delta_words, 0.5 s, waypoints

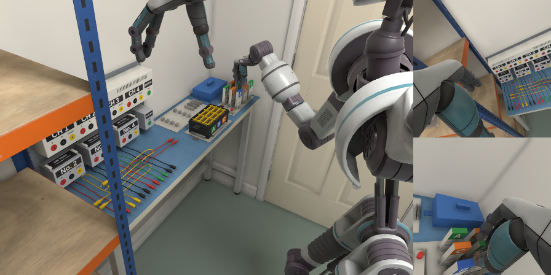R 203 690 1504, -1 99 14, -38 -13 91, 23, tips 21 36 153, 30 79 155, 6 80 154. L -54 234 617, 0 100 0, 96 0 -28, 119, tips 21 14 152, 30 -130 154, 6 -130 154. Base. Camera 1651, 2 58 81, 100 -4 0

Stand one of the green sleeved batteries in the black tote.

R right 74 up 9 away 99 tipaway 4 ccw 35 tipright 5 open 1t500500500i500500500m500500500 L right 0 tipaway 0t500500500m500500500 B500500500
